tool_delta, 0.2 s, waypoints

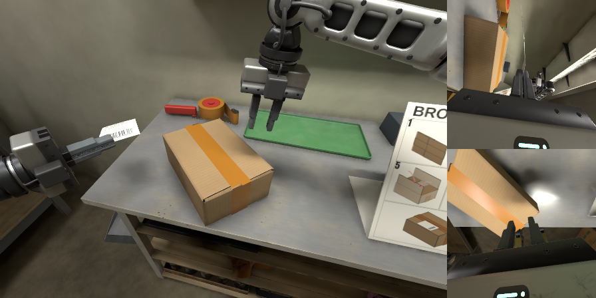R 79 239 358, -10 99 0, 99 10 -7, 28. L -232 252 310, 74 6 67, 3 -100 5, 0. Base. Head -2 41. Camera 1273, 0 66 75, 100 0 0

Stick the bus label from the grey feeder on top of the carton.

R517439521495499474500 L455487545506502500499 B500500500
